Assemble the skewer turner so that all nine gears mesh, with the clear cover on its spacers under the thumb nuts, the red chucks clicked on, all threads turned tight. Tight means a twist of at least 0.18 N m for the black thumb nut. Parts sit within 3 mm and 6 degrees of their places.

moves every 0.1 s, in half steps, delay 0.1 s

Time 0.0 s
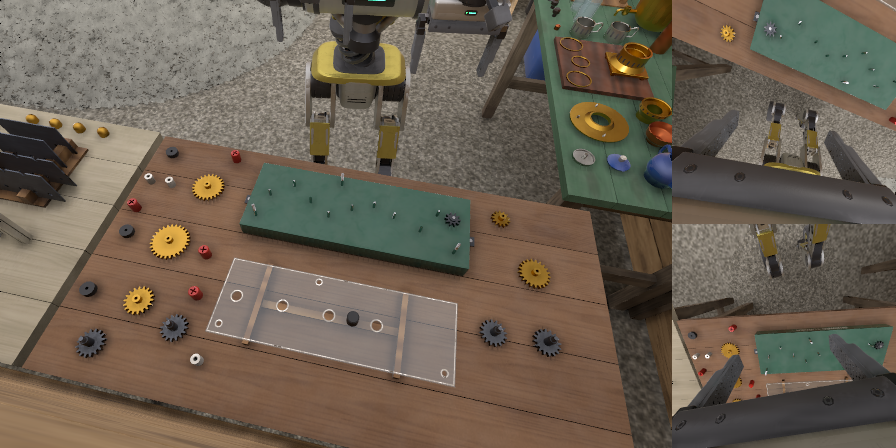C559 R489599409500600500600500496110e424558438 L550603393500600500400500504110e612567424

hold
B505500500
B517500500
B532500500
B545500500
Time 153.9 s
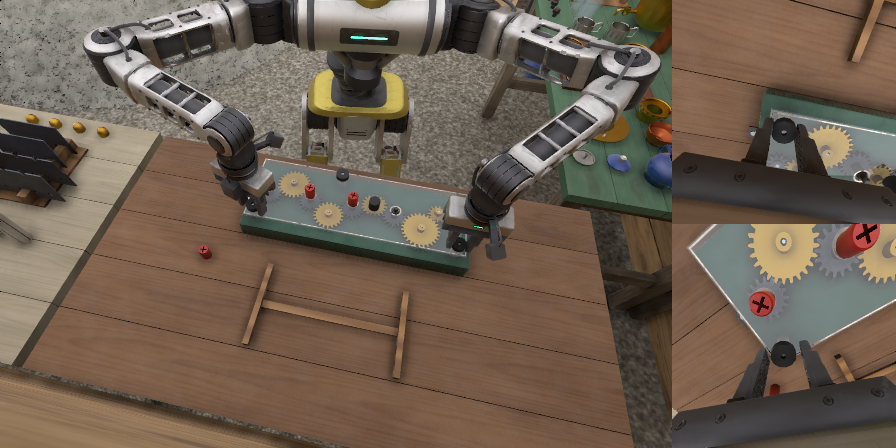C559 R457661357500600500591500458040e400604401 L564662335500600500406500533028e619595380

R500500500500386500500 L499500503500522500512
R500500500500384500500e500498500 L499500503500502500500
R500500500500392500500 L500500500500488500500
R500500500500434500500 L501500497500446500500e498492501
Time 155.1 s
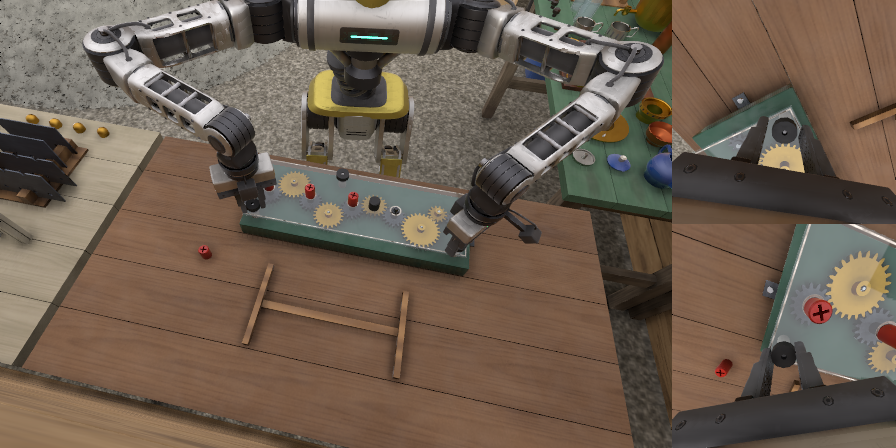C559 R457661357500600500595500531028e400604401 L564662335500600500423500436040e618593380

L500500500500500500500
hold
R500500500500508500500 L500500500500492500500
R500500500500548500500 L500500500500452500500
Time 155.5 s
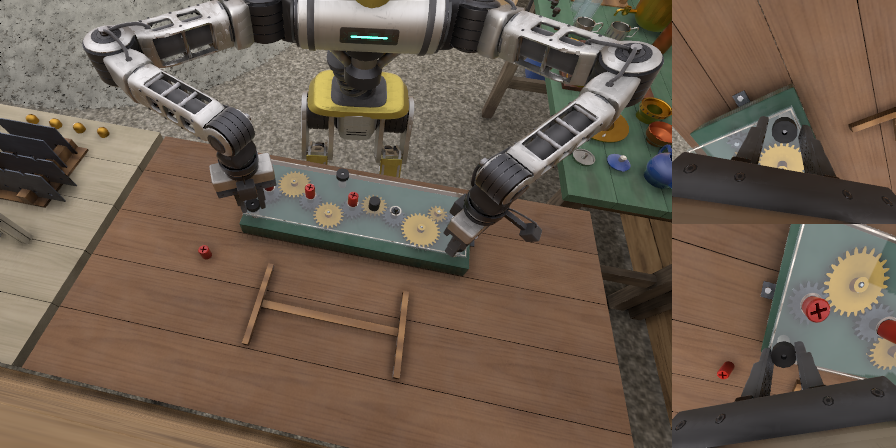C559 R457661357500600500596500528028e400604401 L564662336500600500425500434040e619593380

R500500500500592500500 L500500500500408500500e499488503
R500500500500612500500e502494499 L500500500500388500500
R500500500500616500500 L500500500500386500500
R500500500500616500500 L500500500500386500500
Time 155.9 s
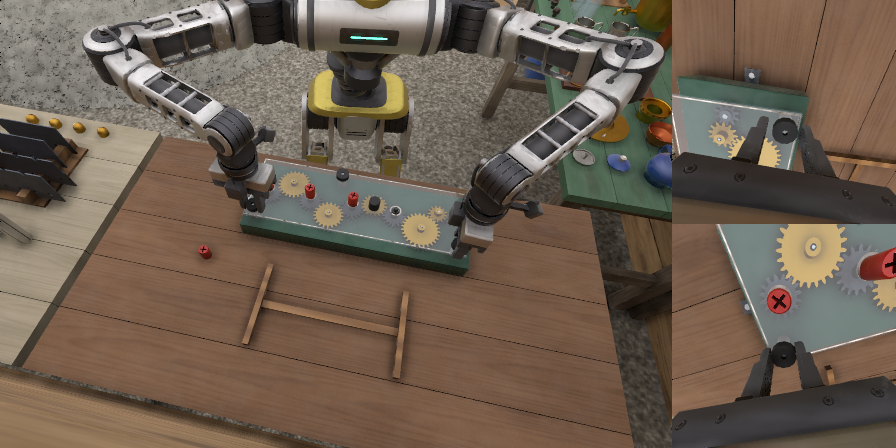C559 R457661357500600500592500461028e400604401 L564662336500600500484500401040e618592380

R500500500500616500500 L500500500500384500500
R500500500500616500500 L500500500500384500500e498490501
R500500500500616500500 L500500500498384501500
R500500500500616500500e502492499 L499500498498384501500
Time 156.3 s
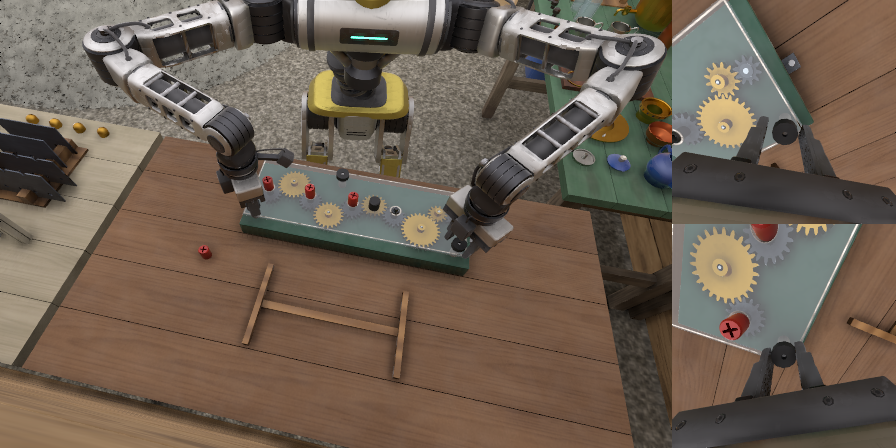C559 R457661357500600500528500404028e400604401 L564662336500600500566500425040e618590380

R500500500500616500500 L502500499500386500500e496488500
R500500500500616500500 L500498500500386500500
R500500500500616500500 L500500500500384500500
R500500500500616500500 L500502500500384500500e493488499
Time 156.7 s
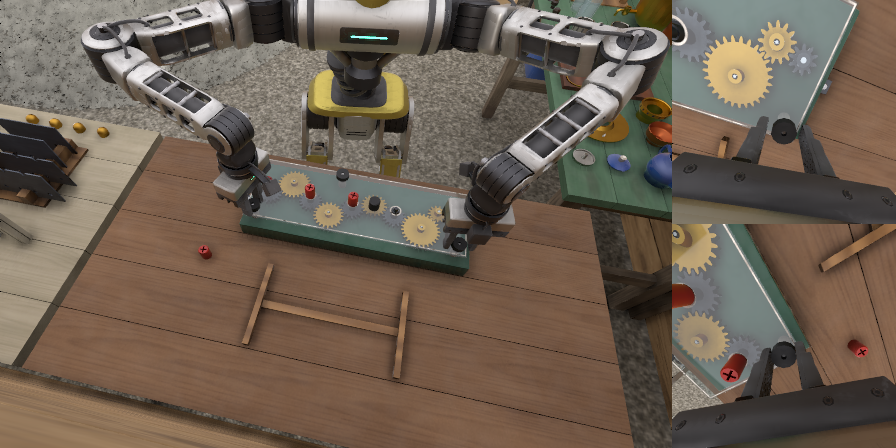C559 R457661358500600500443500418028e400603401 L564662336500600499600500503040e617588381

R500500500500616500500 L500500500500386500500
R500500500500616500500 L498498501500386500500
R499500498500616500500 L500500500500384500500
R499500498500616500500e501494497 L500500500500384500500e491484500
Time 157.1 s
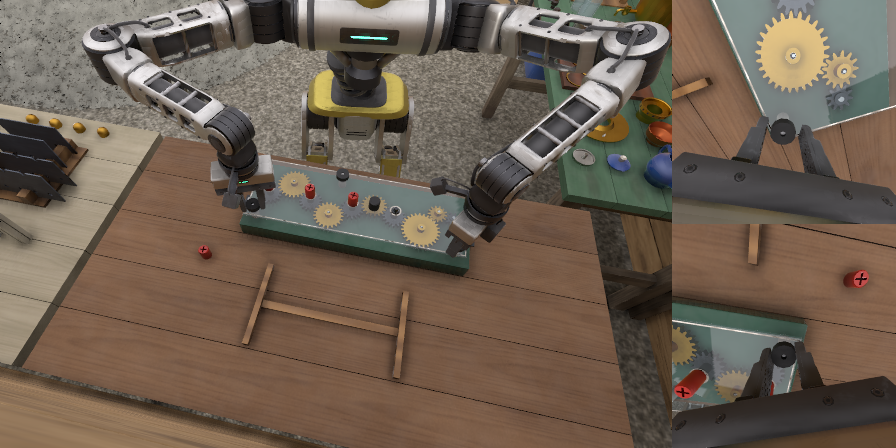C559 R457661358500600500400500492028e400604401 L564662336500600500561500579040e616586381

R499500498500616500500 L500500500500384500500
R499500498500616500500 L499500498500386500500
R499500498500616500500 L500500500501394502500
R499500498500616500500e500498500 L500500500501434502500
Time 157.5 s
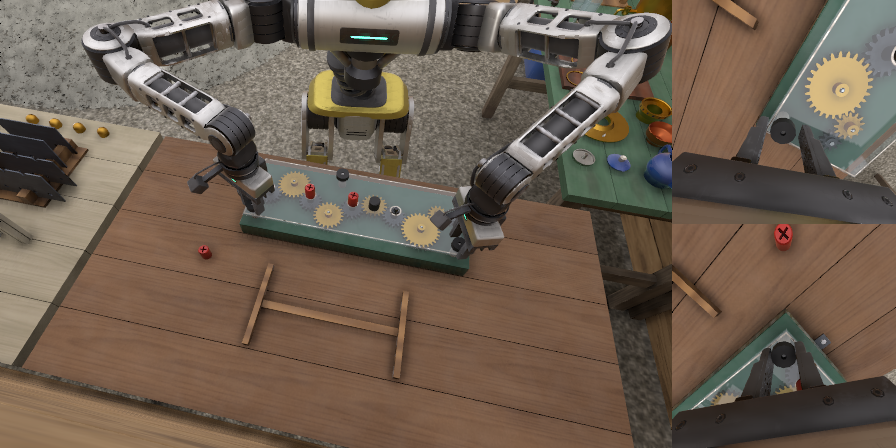C559 R457662358500600500431500572028e400603401 L564662335500600500479500598040e614583381

R499500498500616500500 L500500500500478500460
R499500498500616500500
R499500498500608500500e500496500 L498500501500512500500
R500500500500566500500 L499500503500552500500e500500500
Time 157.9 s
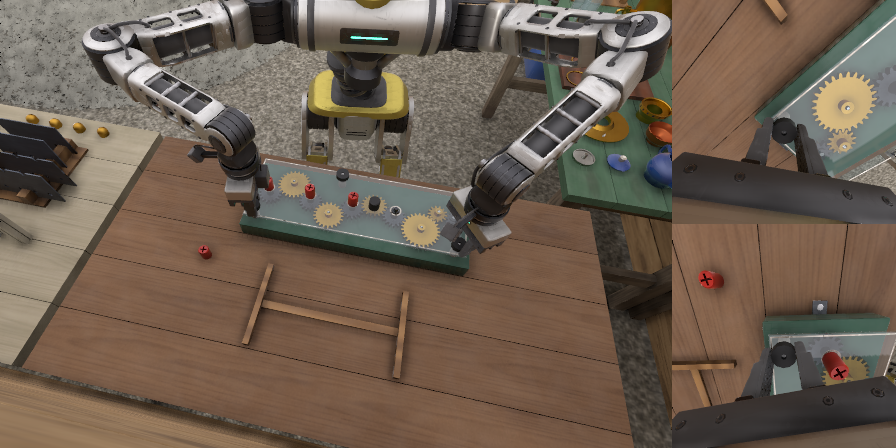C559 R457662357500600500511500599028e400603401 L564662335500600500461500592028e614582381

R500500500500522500512 L499500503500592500500
R500500500500502500500 L499500503500610500500
R500500500500488500500 L499500503500616500500
R500500500500446500500 L499500503500618500500
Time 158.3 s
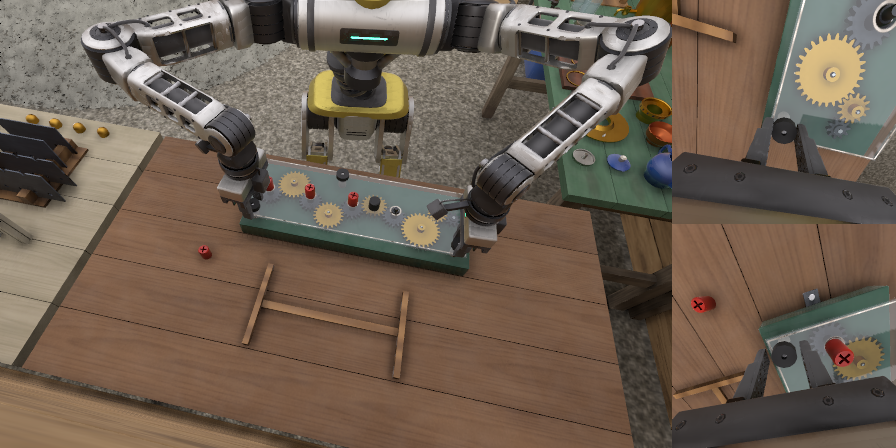C559 R457662357500600500529500596040e400603401 L564662335500600500527500596028e615584381

R498500501500406500500 L499500503500618500500e504510498
R498500501500388500500 L499500503500618500500
R501500502500386500500 L499500503500618500500
R501500502500386500500 L499500503499618498500
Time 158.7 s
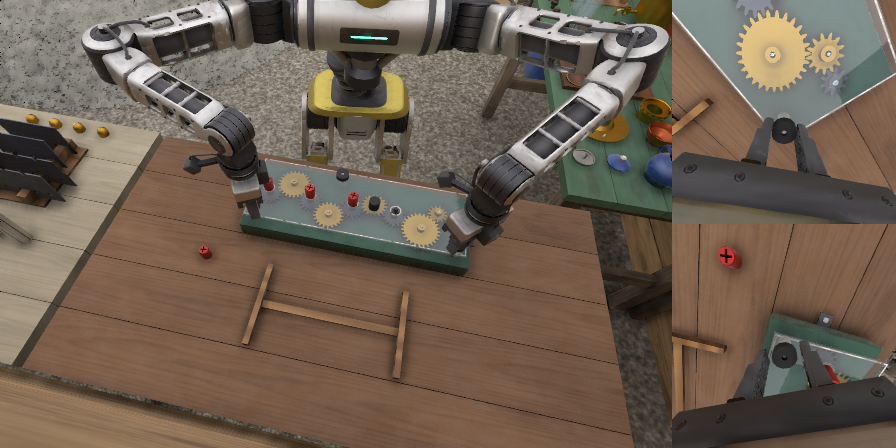C559 R457662357500600500460500592040e400603401 L564662335500600500592500540028e616587381

R500500500500384500500e500496500 L499500503499618498500e502508499
R498500501500384500500 L499500503500618500500
R500498500500384500500 L499500503500618500500
R500500500500384500500 L499500503500618500500
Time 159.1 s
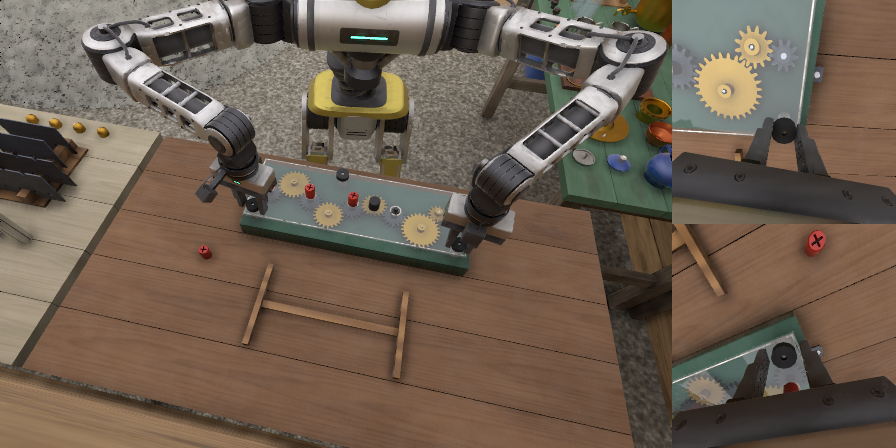C559 R457662357500600500404500527040e400603401 L564662335500600500589500454028e617589381

R500500500500386500500 L499500503500618500500e499504498
R498500501500386500500 L501500502499618498500
R498500501500384500500e497496504 L501500502499618498500
R500500500500384500500 L501500502500618500500
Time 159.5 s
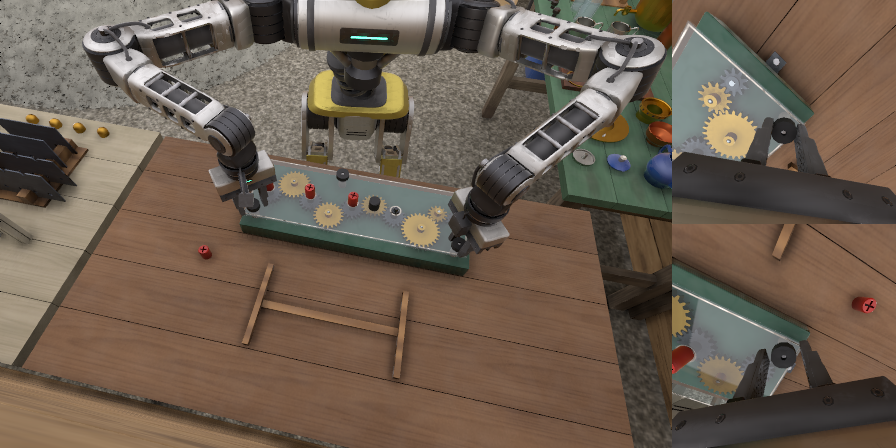C559 R457662357500600500418500443040e400604401 L564662335500600500521500402028e618591380

R500498500500384500500 L501500502500618500500
R500500500502386499500 L501500502500618500500e503506501
R500500500502386499500 L501500502500616500500
R500500500500384500500e500498500 L501500502500616500500
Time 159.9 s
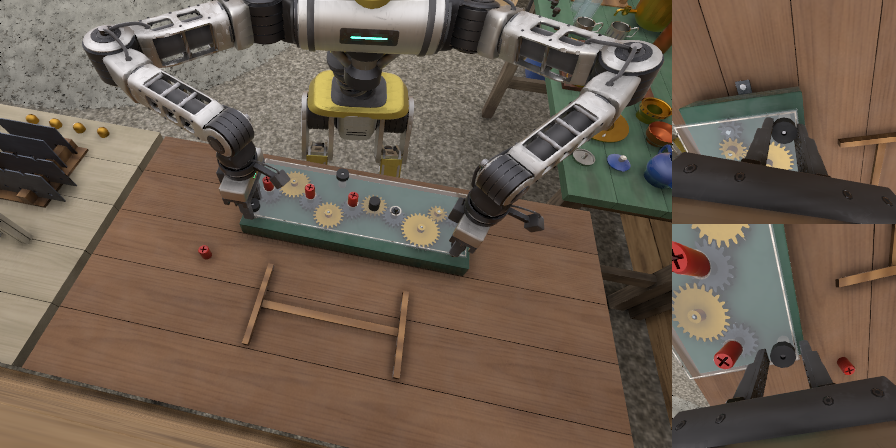C559 R457662357500600500492500400040e400604401 L564662335500600500436500423028e618593380

R500500500499384498500 L501500502500616500500
R500500500499384498500 L501500502500616500500
R500500500500386500500 L501500502500616500500e500500500
R501500502500386500500 L501500502500616500500
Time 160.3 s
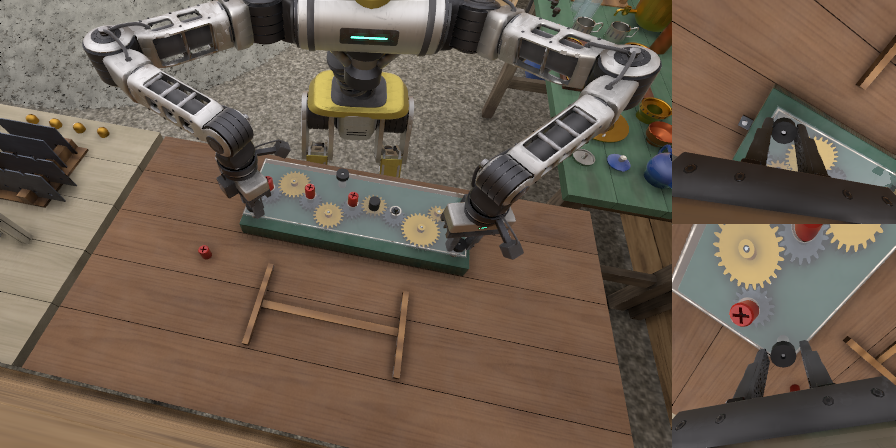C559 R457662357501600500572500431040e400604401 L564662335500600500400500501028e619595380

R501500502500384500500e500494500 L500500500500608500500
R500500500500384500500 L498500501500566500500
R502498499500384500500 L499500503500522500512
R500500500500386500500 L499500503500502500500
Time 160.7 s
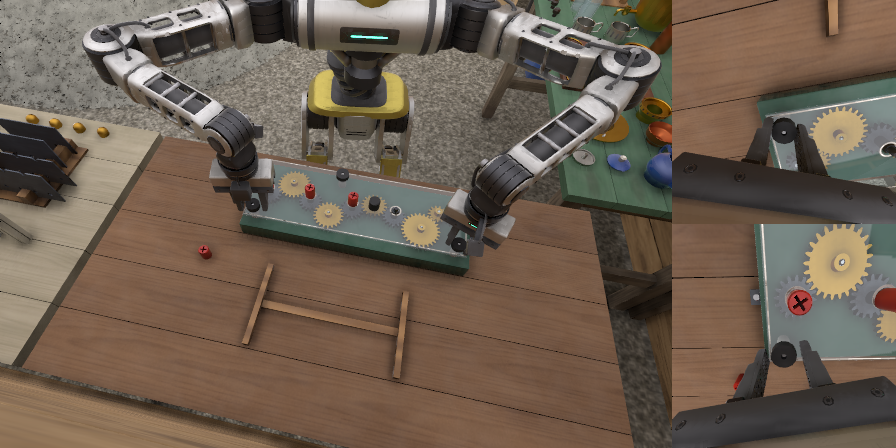C559 R457662357500600501599500512040e400604401 L564662335500600500419500559029e619595380

R500500500500394500500 L500500500500488500500
R500500500500434500500 L501500497500448500500
R500500500500478500460 L500500500500408500500
L500500500500390500500
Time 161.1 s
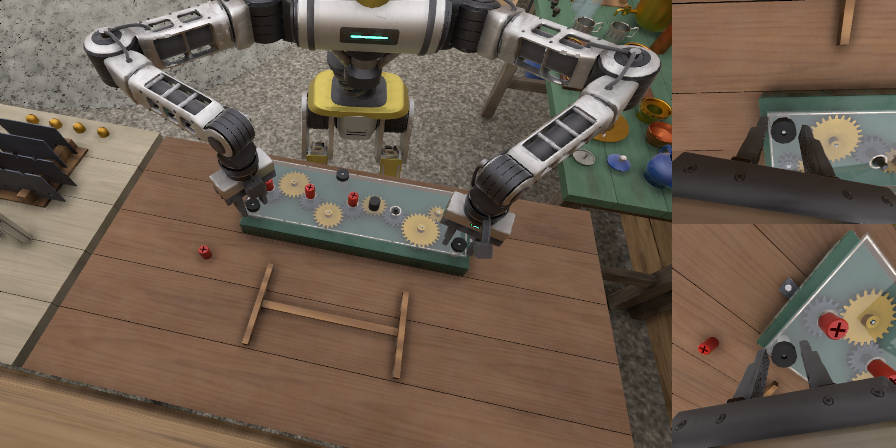C559 R457662357500600501574500567040e400605401 L564662335500600500406500535040e619595380

R500500500500512500500 L500500500498386501500e498492501
R500500500500552500500e502494499 L500500500500386500500
R500500500500582500500 L500500500500394500500
R500500500500560500500 L500500500500434500500
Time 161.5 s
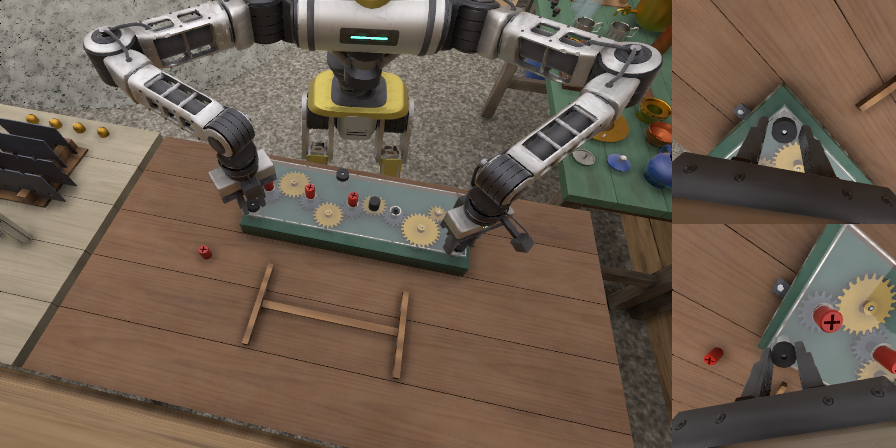C559 R457662357500600501589499546028e400604401 L564662335500600500412500452040e619594380

hold
L500500500
hold
R500500500500508500500 L500500500500492500500
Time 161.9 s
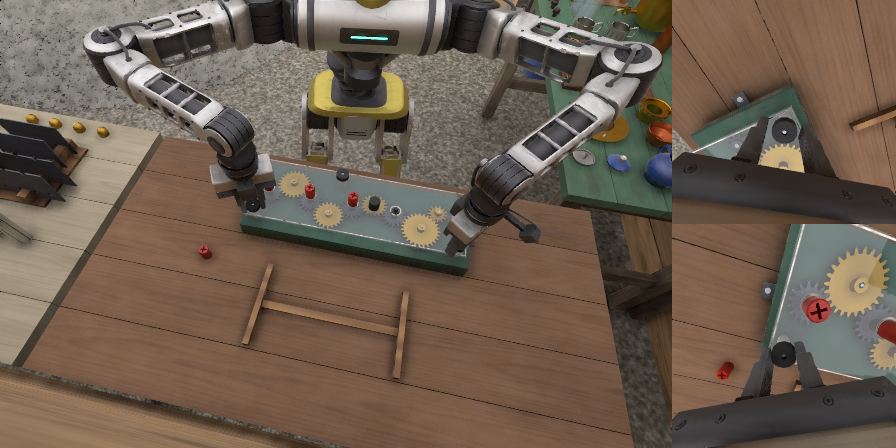C559 R457662357500600501596499529028e400604401 L564662335500600500423500437040e619594380

R500500500500550500500 L500500500500452500500
R500500500501592502500 L500500500500410500500e498490501
R500500500501612502500 L500500500500390500500
R500500500501616502500e500492500 L500500500500386500500
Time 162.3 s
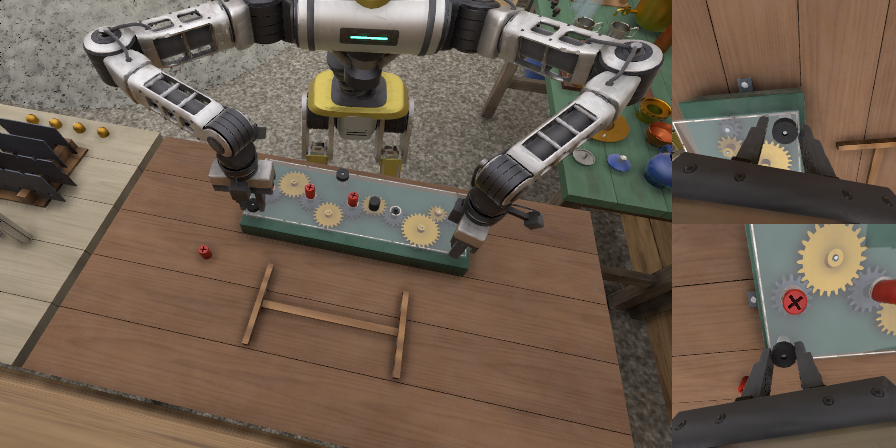C559 R457662357501600501598500482028e400604401 L564662336500600500460500409040e618593380

R500500500501616502500 L500500500500386500500
R500500500501616502500 L500500500500388500500e498490501
R500500500501616502500 L500500500500388500500
R500500500501616502500 L500500500500386500500
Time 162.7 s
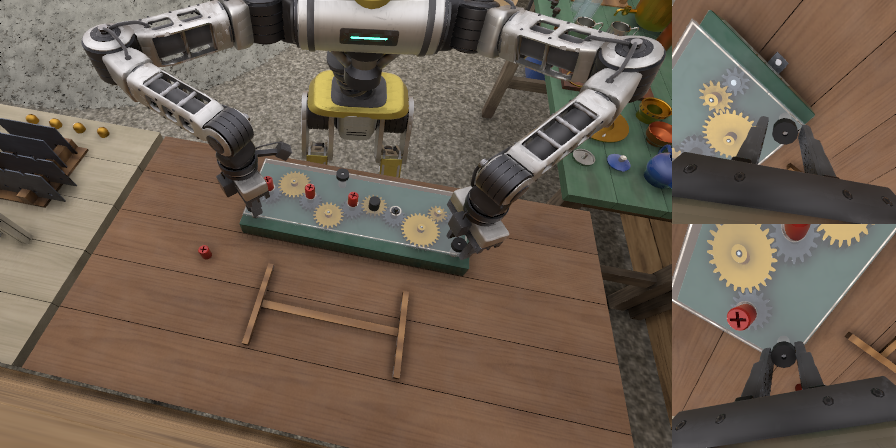C559 R457662357501600500548500412028e400603401 L564662336500600500544500410040e618591380

R500500500501616502500 L500500500500386500500e496488500
R500500500501614502500 L502500499500386500500
R500500500500614500500 L500500500500386500500
R500500500500616500500e502494499 L500500500500386500500
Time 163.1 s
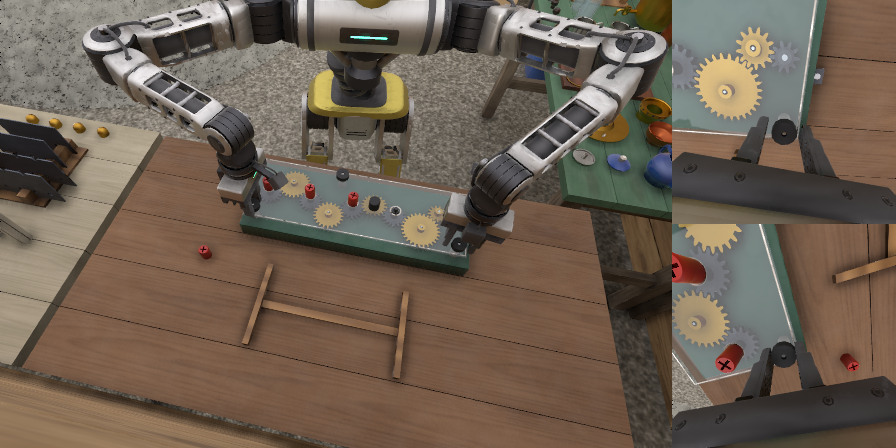C559 R457662358500600500463500407028e400604401 L564662336500600500597500476040e617589380

R500500500500616500500 L500500500500388500500e494486501
R500500500500616500500 L500500500500388500500
R500500500500616500500 L500500500500386500500
R499500498500616500500 L500500500500386500500
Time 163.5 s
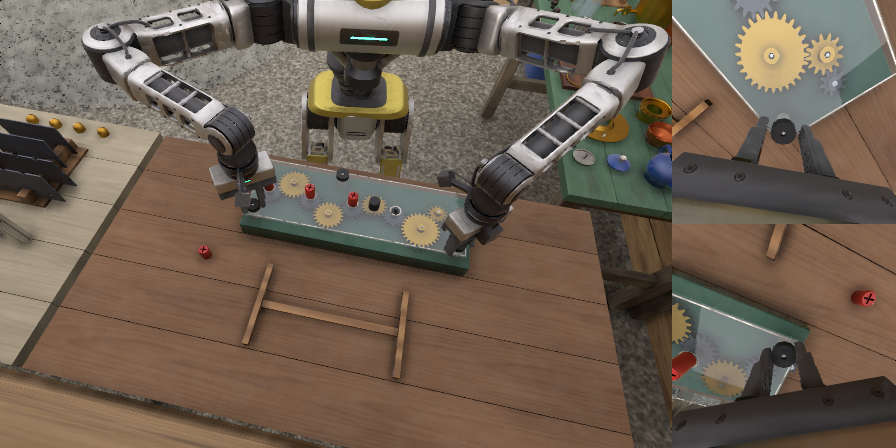C559 R457662358500600500405500470028e400603401 L564662336500600500581500558040e616587381

R499500498500616500500 L500500500500388500500
R499500498500616500500e501496497 L500500500500394500500e491484500
R499500498500616500500 L500500500500434500500
R499500498500616500500 L500500500500478500460
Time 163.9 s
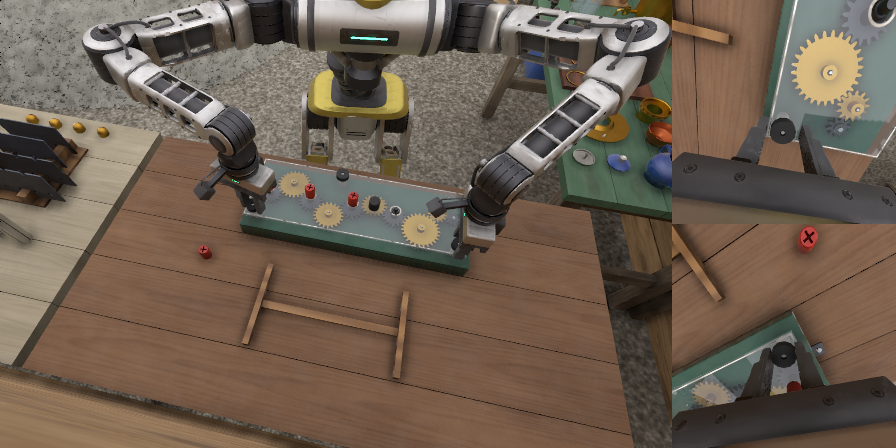C559 R457662358500600500416500555028e400603401 L564662336500600499515501599040e615584381

R499500498500616500500 L500502500502500499500
R499500498500616500500e500492500 L499500498502512499500
R499502498500616500500 L499500503500548500500
R499502498500608500500 L499500503500588500500
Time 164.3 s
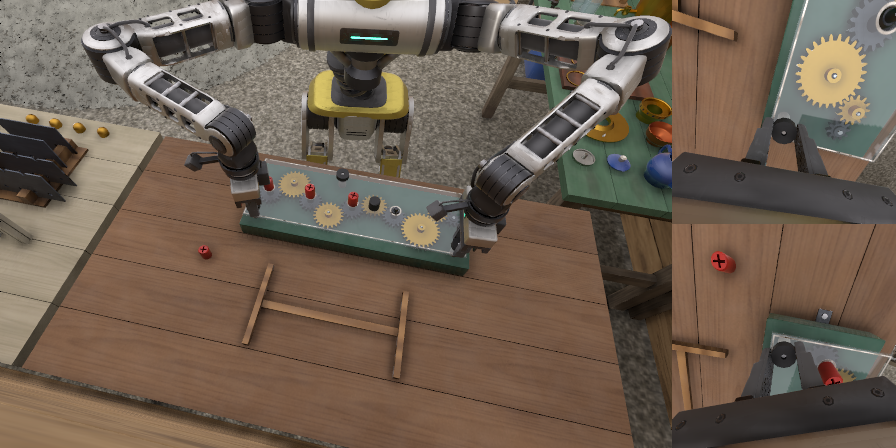C559 R457662358500600500489500599028e400603401 L564662335500600499520501598028e615584381

R500500500500568500500 L499500503502606499500
R500500500500524500512 L499500503502612499500
R500500500500502500500 L499500503502614499500
R500500500500488500500 L499500503502612499500e502506499
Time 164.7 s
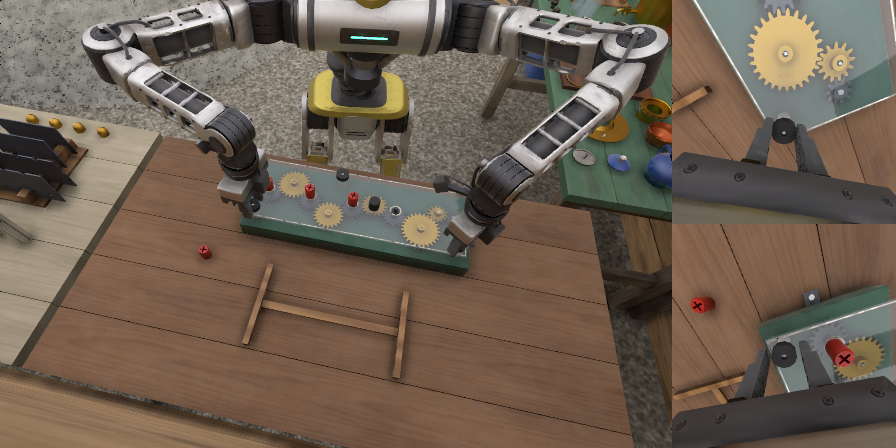C559 R457662357500600500530500595040e400603401 L564662335500600499584501554028e616587381

R500500500500446500500 L499500503502612499500
R498502501500406500500 L499500503499614498500
R498500501500388500500 L499500503499614498500
R500500500500384500500e500496500 L499500503501612497500e502508499
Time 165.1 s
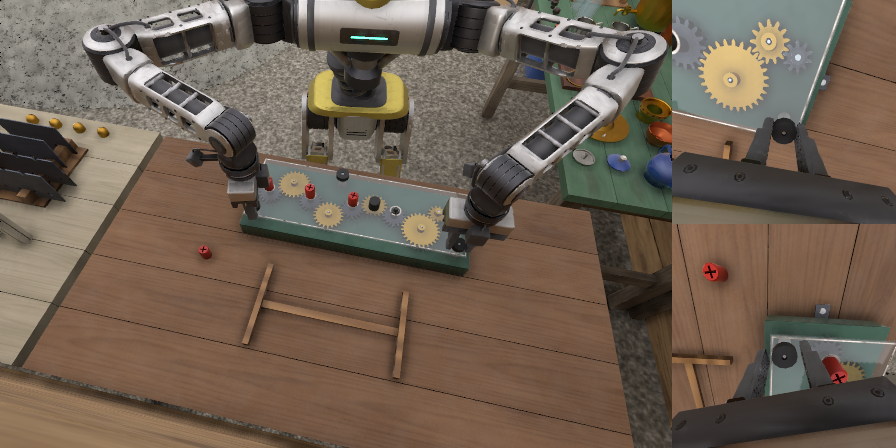C559 R457662357500600500481500598040e400603401 L564662335500600499596500473028e617589381

R500500500500384500500 L499500503501612497500
R500498500500386500500 L501500502499614498500e499504498
R498500501500386500500 L501500502500614500500
R498500501500384500500 L501500502500612500500
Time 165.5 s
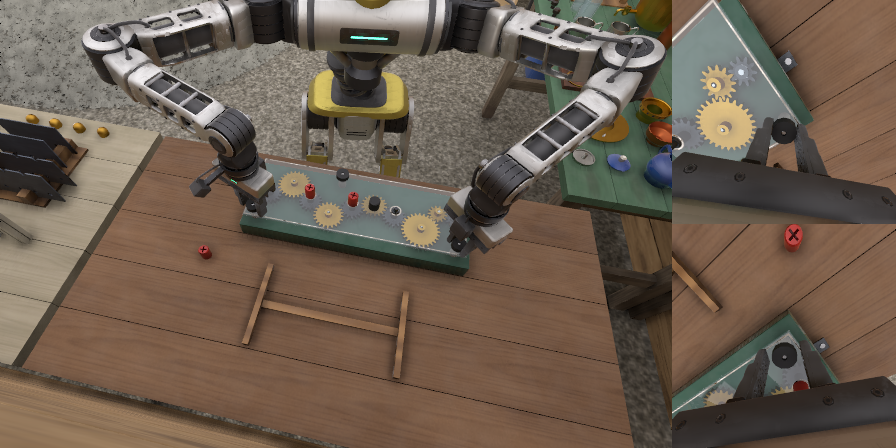C559 R457662357500600500412500548040e400603401 L564662335500600500543500410028e618591380

R500500500500384500500 L501500502500612500500
R500500500500386500500e500496500 L501500502500614500500e499506498
R500500500500386500500 L501500502500614500500
R500500500500384500500 L501500502500612500500
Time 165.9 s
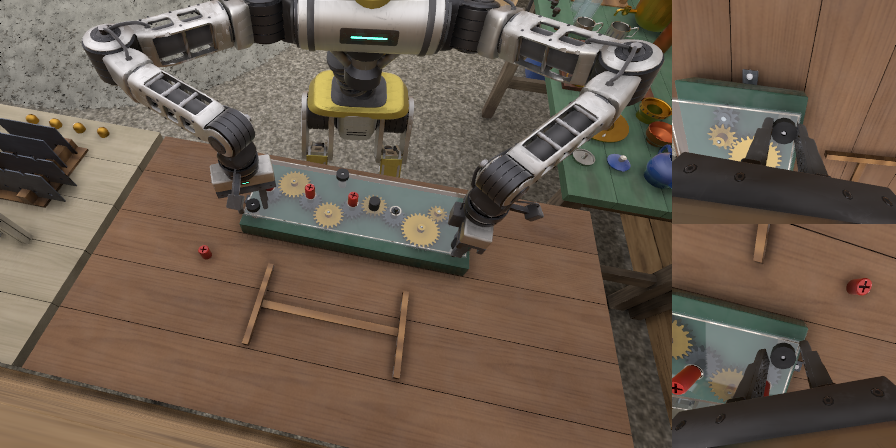C559 R457662357500600500407500463040e400603401 L564662335500600500460500408028e618593380

R500500500502384499500 L501500502500612500500
R500500500502392499500 L501500502500606500500e500500500
R501500502500434500500 L501500502500566500500
R501500502500478500500 L501500502500526500500
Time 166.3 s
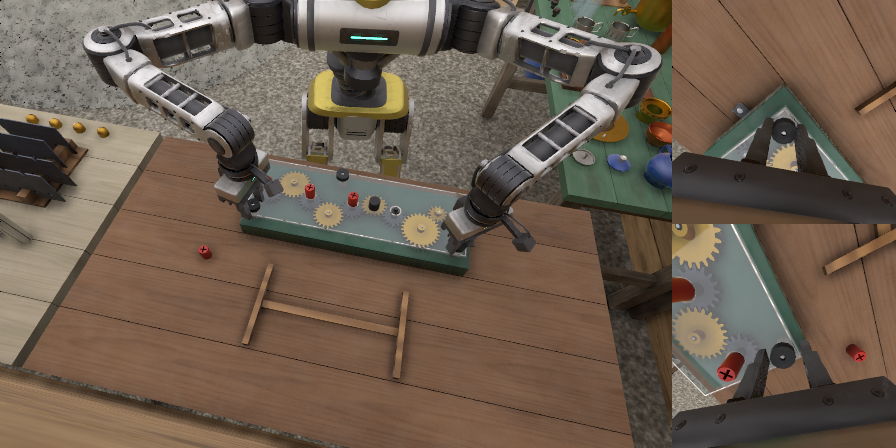C559 R457662357500600500463500407040e400604401 L564662335500600500407500462028e619594380

hold
hold
L500500500500502500512
hold
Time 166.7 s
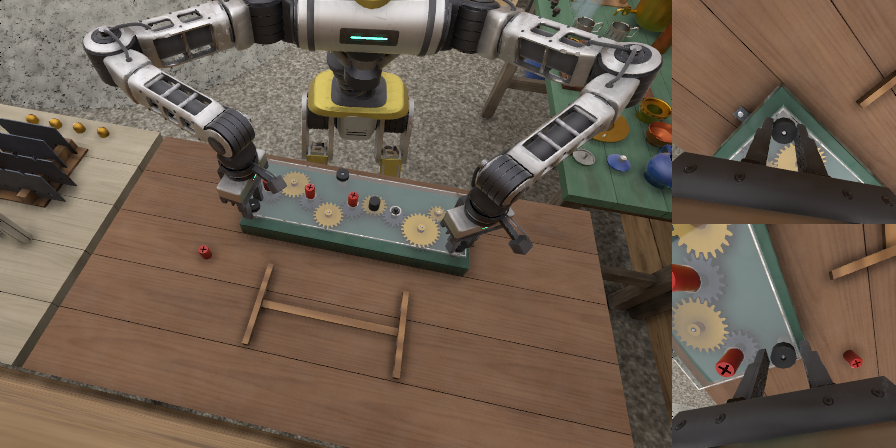C559 R457662357500600500467500406040e400604401 L564662335500600500406500466031e619594380

hold
hold
R500500500500492500500 L500496500
R500500500499450498500 L501482502
R500500500499408498500e499492503 L505464506500496500500
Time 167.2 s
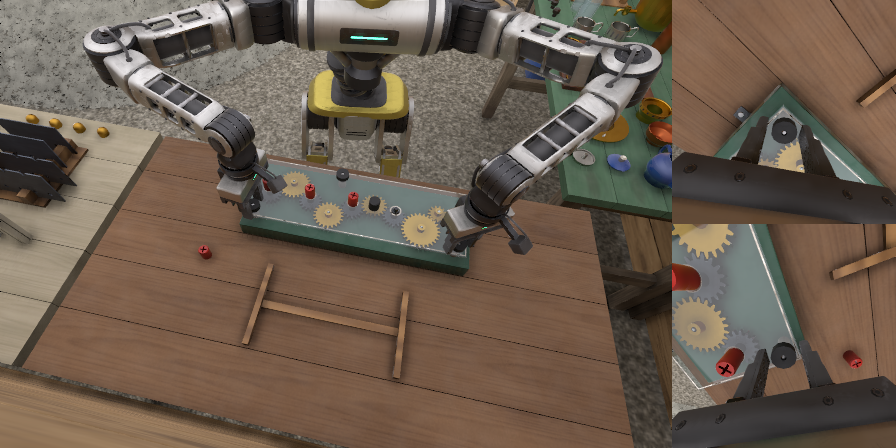C559 R457662357500600500469500405040e400604401 L564662335500600500406500467040e619594380

R500500500500390500500 L529454533505480502500
R500498500500384500500 L557454564513462505508
R502498499500384500500 L573464583516448510500
R500500500500386500500 L579476591517442512500
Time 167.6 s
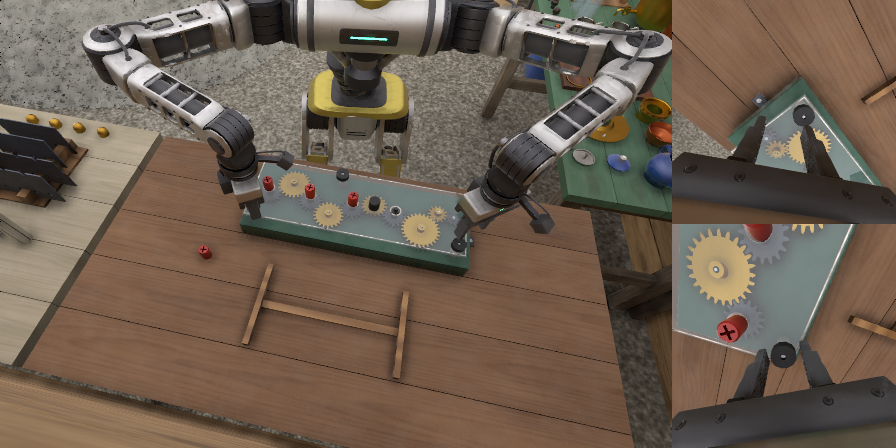C559 R457662357500600500546500411040e400604401 L570653343498600504412500453048e626591388

R500500500500386500500 L582488594518440514500
R500500500500384500500e500496500 L582494594516440515500
R500500500500384500500 L580500595513438518500
R500500500500384500500 L580508593511440519500
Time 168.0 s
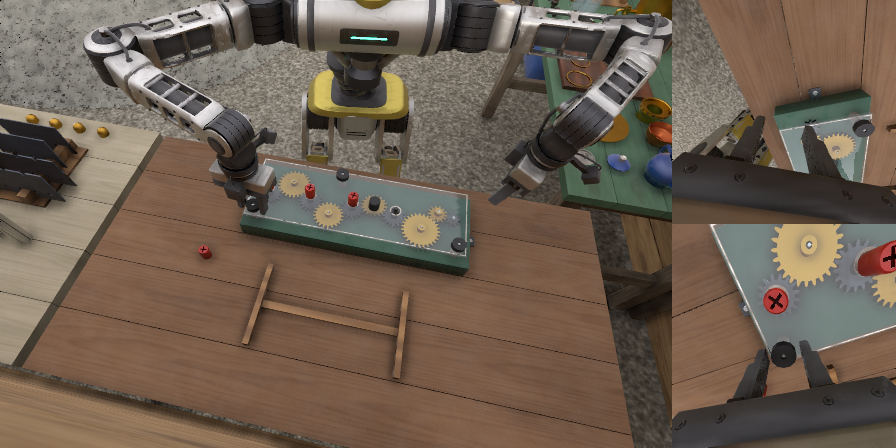C559 R457662357500600501598500478040e400604401 L588649363483598511441499419048e643599413

R500500500500384500500 L575516584509444518500
R500500500500394500500 L565522571507452514500e498566630
R500500500500434500500 L545526547504468509500
L523524525503482505500
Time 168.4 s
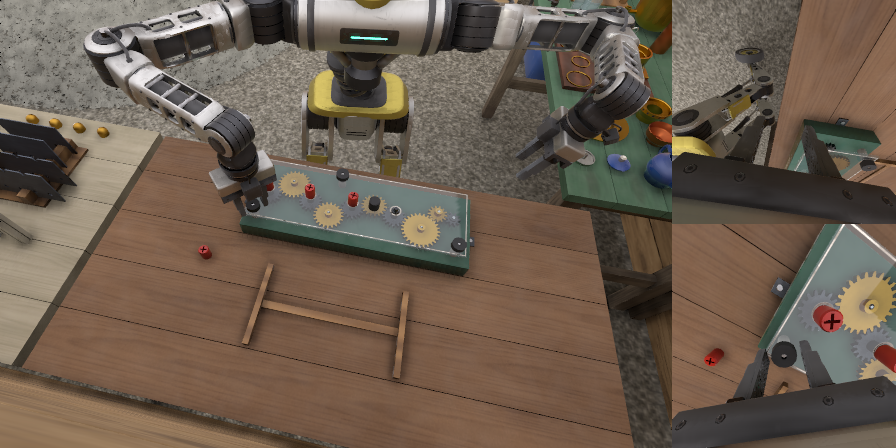C559 R457662357500600501580500560040e400605401 L604652381466594506480499402048e647613445

L510516511
R500500500500500500500
hold
hold
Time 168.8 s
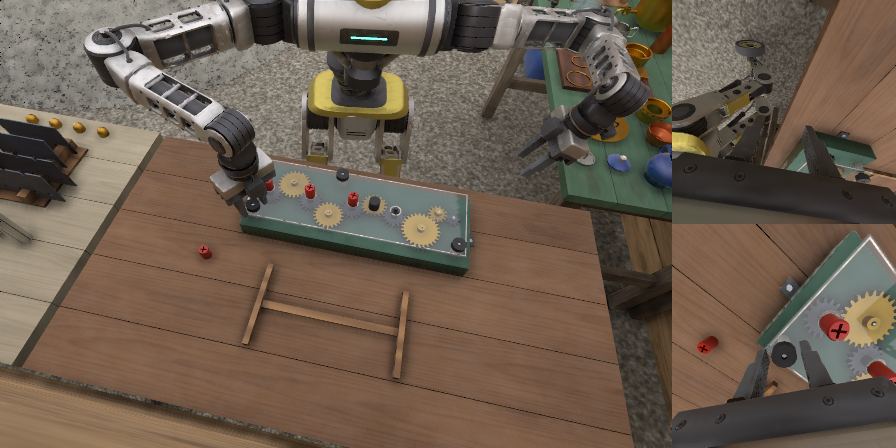C559 R457662357500600501574500568040e400605401 L607656385463593504487500401048e646617451

hold
R500500500500502500460
R500500500500512500500
R500500500500550500500e502490499
R500500500500590500500
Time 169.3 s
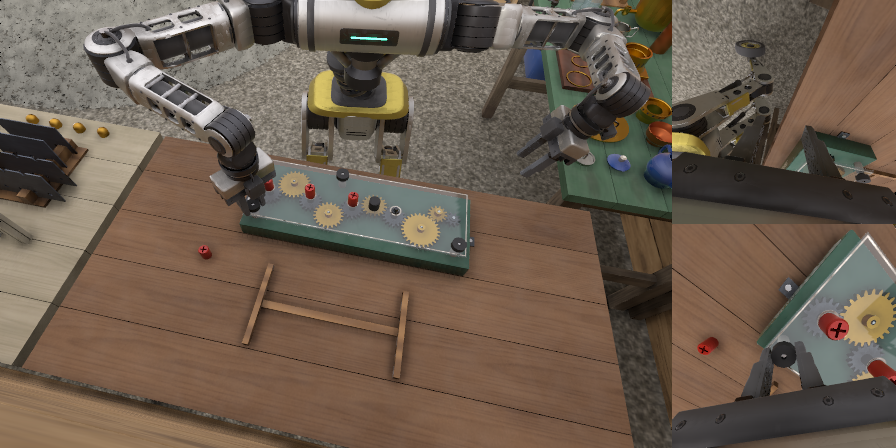C559 R457662357500600501576500565028e400605401 L607656385463593504487500401048e646617451

R500500500500610500500
R500502500500614500500
R500502500501616502500
R500502500501616502500
